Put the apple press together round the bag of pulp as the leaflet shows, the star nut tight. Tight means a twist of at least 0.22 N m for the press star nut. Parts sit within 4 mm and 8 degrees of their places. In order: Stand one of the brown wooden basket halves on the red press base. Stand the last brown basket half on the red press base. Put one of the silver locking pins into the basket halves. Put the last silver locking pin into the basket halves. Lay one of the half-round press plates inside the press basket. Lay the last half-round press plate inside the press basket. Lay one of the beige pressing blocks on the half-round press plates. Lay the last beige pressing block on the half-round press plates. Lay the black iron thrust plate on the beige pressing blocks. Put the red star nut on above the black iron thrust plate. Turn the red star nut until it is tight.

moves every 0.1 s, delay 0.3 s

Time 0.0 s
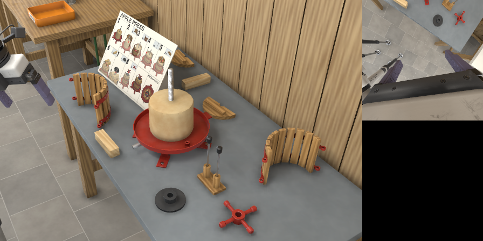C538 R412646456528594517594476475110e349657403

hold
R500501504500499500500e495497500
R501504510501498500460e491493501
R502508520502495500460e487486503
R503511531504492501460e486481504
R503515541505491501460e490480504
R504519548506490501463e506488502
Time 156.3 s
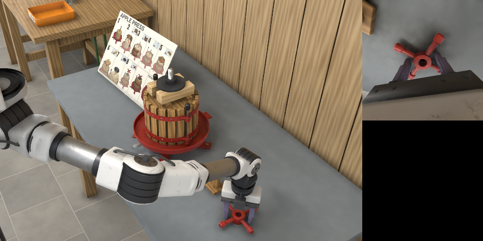C538 R545760466500600500597500476062e479668415

R500500500500500500490
R500500500500500500490
R500500500500500500490
hold
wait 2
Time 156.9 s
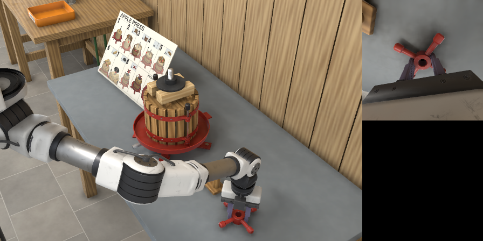C538 R545760466500600500597500476039e479667415

hold
R500496500
R500492501
R499483503
R497475507
R494465513
R491459519
R487455525
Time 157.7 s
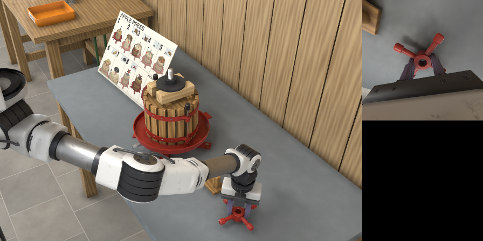C538 R544754467500600500597500476039e479664414

R485454530
R484454532
R485454532
R485453532501500500500
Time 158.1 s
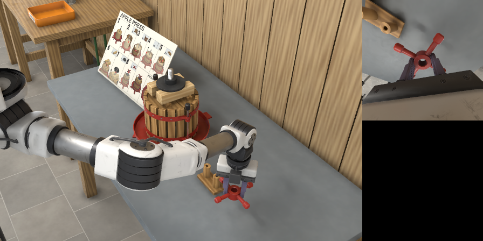C538 R539737477500600500597500476039e479653414

R485453532
R484454533
R483456535500499500500
R482458536
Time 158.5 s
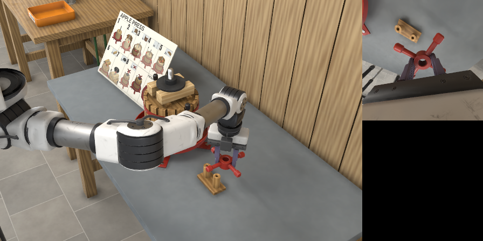C538 R532718490500600501597500476039e480643419

R482461538
R481463540
R480464541
R479466542
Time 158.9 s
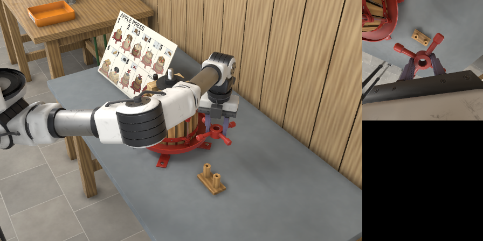C538 R525701505500600501597500477039e480634427

R479467542
R477470543
R474473544e502496535
R472478545e504505536
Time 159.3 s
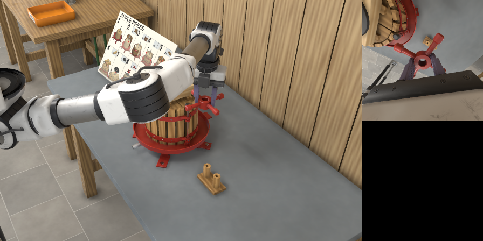C538 R516687523500600501597500477039e481627439

R471482546500499500500e501502538
R470486545
R470488543
R474494536
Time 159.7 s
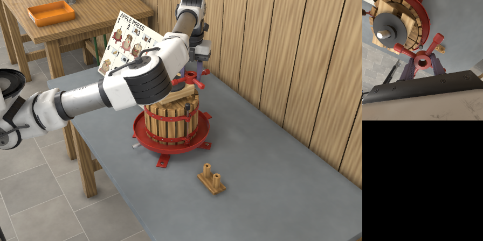C538 R504677542500600500597500477039e482626454

R480500528
R488507518
R493510510
R497507504
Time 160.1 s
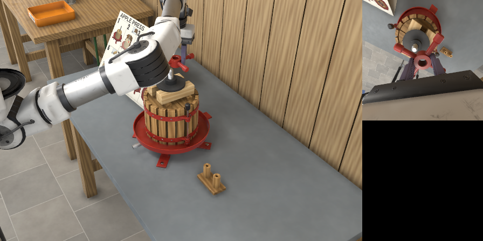C538 R493675557500600500597500478039e480625468

hold
hold
hold
hold
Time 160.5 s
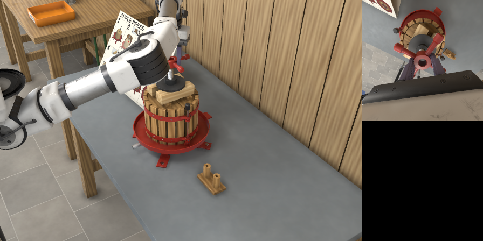C538 R491678560500600501597500478039e480627470

R500499500
R499501500
R499503500499499500500
R499504499
R499504499
R499504499
R499504500
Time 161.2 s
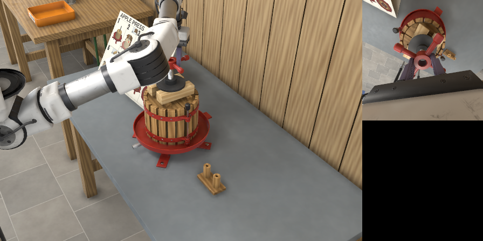C538 R491680560500600500598500479039e480627470

R500504500
R500504500
R500504500
R500504500
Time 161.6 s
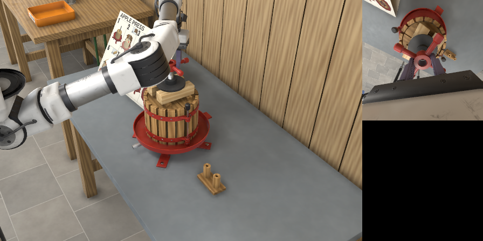C538 R491682560500600500598500478039e480628470

R500504500
R500504500
R500504500
R500504500
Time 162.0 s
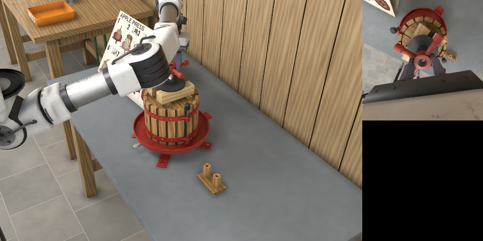C538 R491685560500600500598500478039e481629470

R500505500
R500505500
R500505500
hold
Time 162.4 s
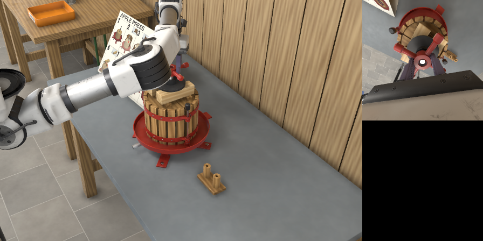C538 R491687560500600500598500478039e481630470

R500499500
hold
hold
hold
hold
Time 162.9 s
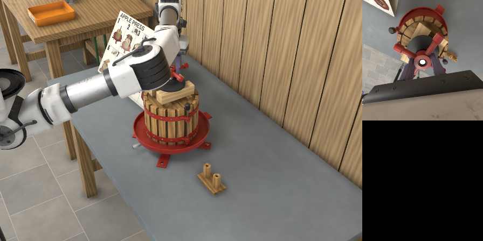C538 R491687560500600500598500478039e481630470

hold
R500500500500523499500
R500501500500546499500
R500501500499557499500
R500501500499558499500
R500501500499558499500e499498501
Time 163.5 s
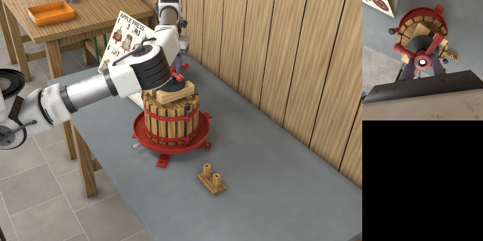C538 R491687560500600500591500458039e480629470

R500501500499558499500
R500501500499558499500e499497502
R500501500498554499500e501504502
R500501500498534499500
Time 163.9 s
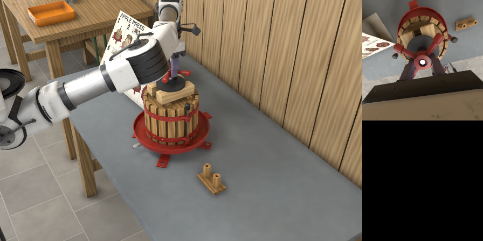C538 R491687560500600501530501404039e480627470

R500501500499513500500
hold
R500501501499500500500
R500499500500500500500
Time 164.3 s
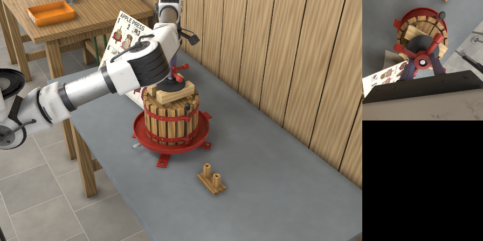C538 R491687559500600501469501405039e480627469

hold
hold
hold
hold
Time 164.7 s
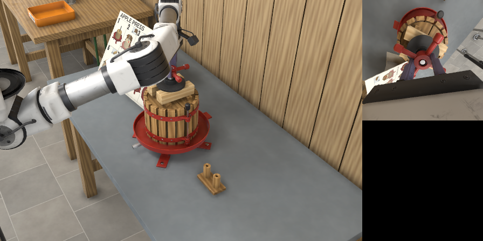C538 R491687559500600501468501405039e480627469

hold
hold
hold
R500499500500500500514
R500500500500500500513
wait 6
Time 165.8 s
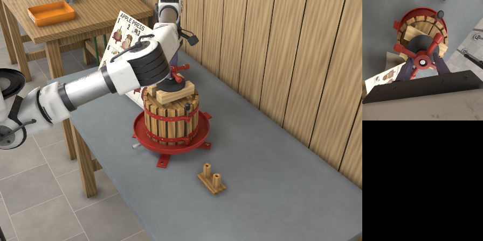C538 R491687559500600501468501405052e480627469

R500492500499500500500
R501485500
R503483500
R507487498500500500460
R515493495499500500460
R521499493499500500460
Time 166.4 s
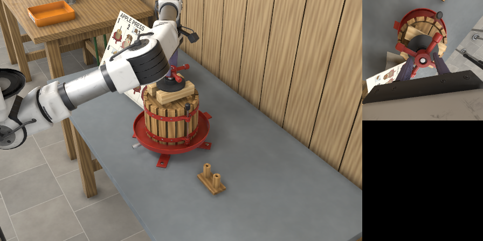C538 R491683559500600500468500405052e479625470

R521503493
R517506494
R509511497500500500460
R503516498
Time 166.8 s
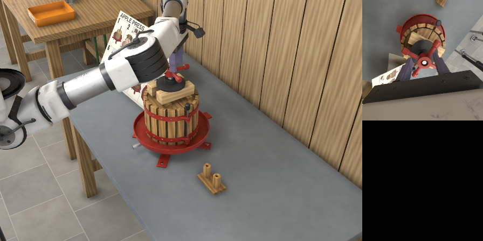C538 R498681557500600499468499405048e479626469

R498515496
R495511492
R485506484
R474502478
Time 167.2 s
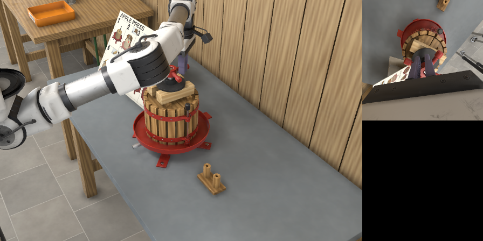C538 R501686556500600499468499405012e481628468

R464500485e501495481
R460499500e502505497
R463500519e501509516
R472501531e498507530
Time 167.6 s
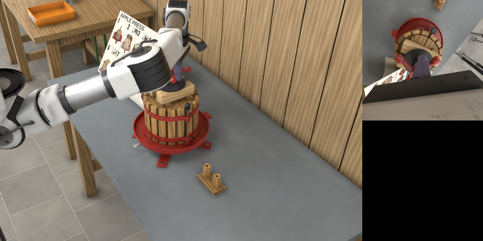C538 R494688549500600499468499405000e481626460

R488501539e495506539
R503502540
R519502535
R531502526
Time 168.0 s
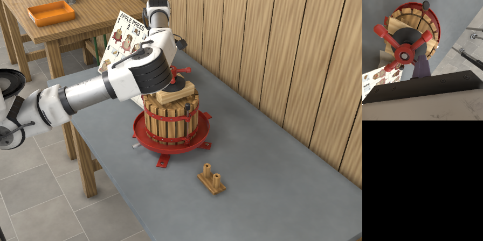C538 R480688558500600499468499405000e481629470

R539501510
R541501495
R536501479
R526501468
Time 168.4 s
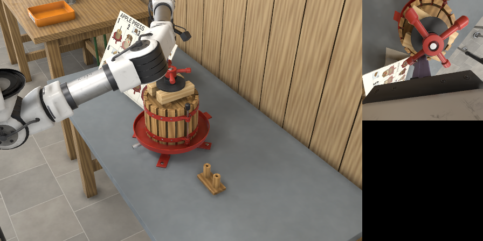C538 R489689571499600499468499405000e478633482

R510500461
R494499460
R478499466
R466499476
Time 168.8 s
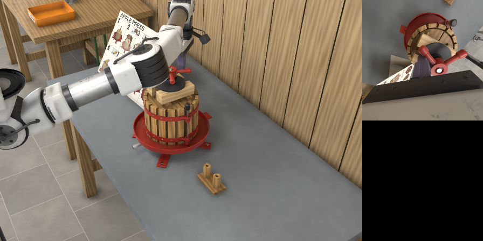C538 R502689561500600499468499405000e481633472

R460500492
R460500508
R466500524
R477500535
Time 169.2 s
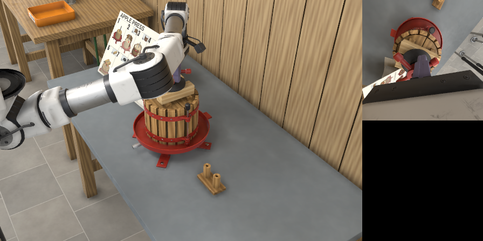C538 R492689549501600499468500405000e482629459

R494501540
R509502539
R524502532
R535502520
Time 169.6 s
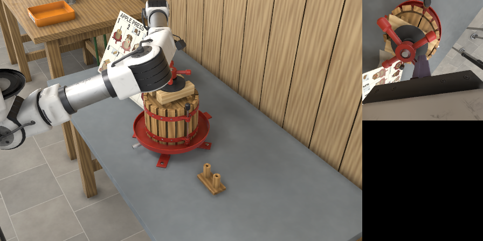C538 R480689559500600499468499405000e480629472

R541501504
R540501489
R532501474
R520501464
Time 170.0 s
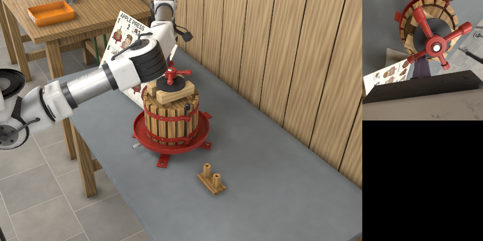C538 R491690571499600499468499405000e478633482

R503500459
R487499461
R473499470
R463499482e501494478
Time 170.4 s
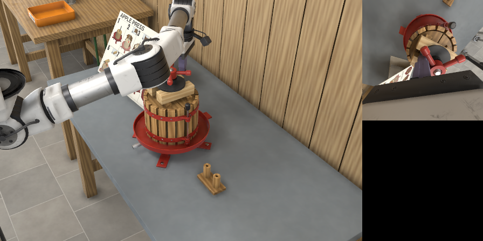C538 R502690559500600499468499405000e482632470

R459500499
R461501514
R470501529
R483501538
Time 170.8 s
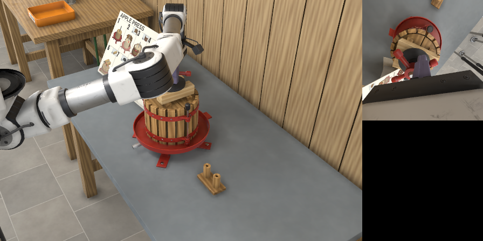C538 R490690549501600499468500405000e482629459

R500501541
R515502537
R525502526
R530501514
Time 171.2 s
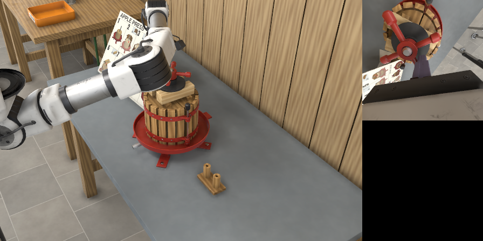C538 R480690561500600499468499405000e480630473

R528500503
R521500498
R515501495
R511501496
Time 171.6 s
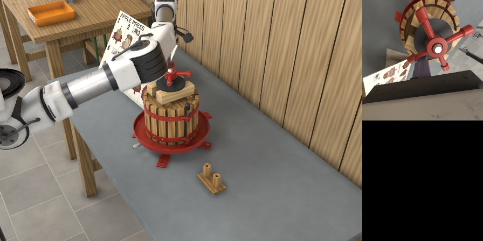C538 R490691570499600499468499405000e478633482

R510501496
R509501496
hold
hold
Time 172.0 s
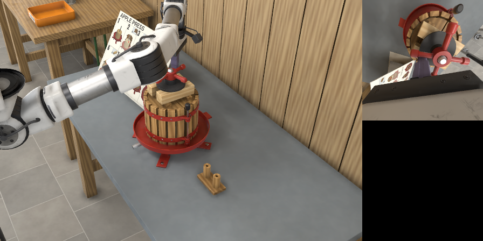C538 R495691569499600499468499405000e479634481

hold
R507500498
R508500497
R509500496
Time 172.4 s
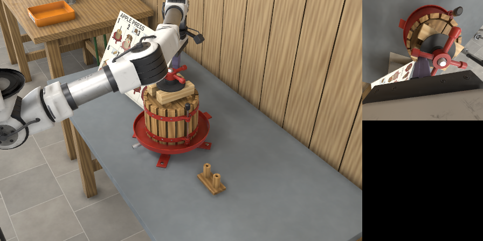C538 R495691569499600499468499405000e479634481

R509500496
R509500497
hold
hold
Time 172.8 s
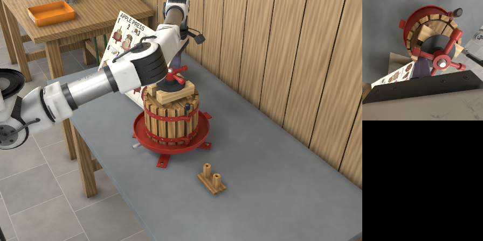C538 R496691568499600499468499405000e479634480

hold
R504498498
R502495499
R500486500499499498500
R499476499
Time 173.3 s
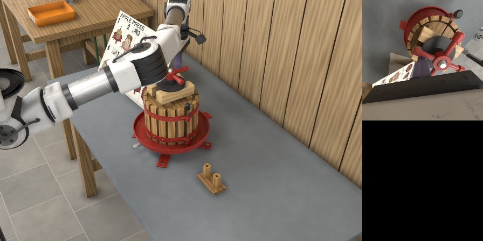C538 R497691569499600500468499405000e479634480

R500468495499497496500
R502468491498494494540
R505472485497491491540
R509477479498489488540
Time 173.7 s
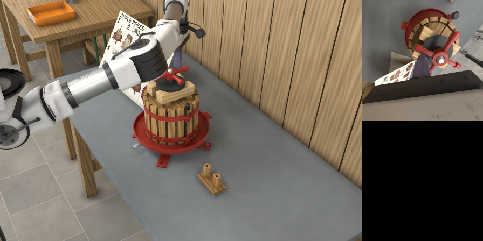C538 R497683568502600499470499405000e478630480

R511481471498487486540e505490469
R512484467498486486540e507496463
R514487465499486486540e508501458
R514487464500486486540e505499455
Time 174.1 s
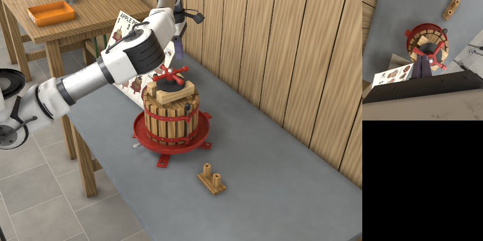C538 R500672560518598497485500401016e477622472

R514487463500486486540e503500452
R514486463501486486540e503506451
R514486463502486486536e500507448
R513487464503486486500e495505446
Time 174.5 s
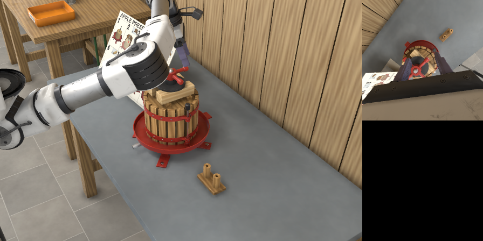C538 R505667545538592502506500400073e480622453

R512486466503487487500
R511487469503488488500
R510489475503490490500
R507492481503492492500
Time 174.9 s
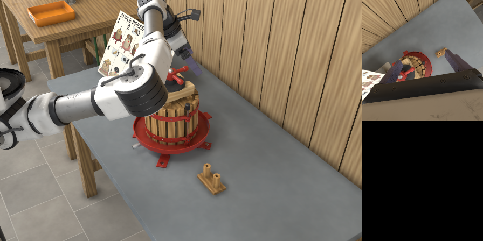C538 R511661530555582515526501403109e478624431

R504495490
R501499496
R500500500500500500500
hold
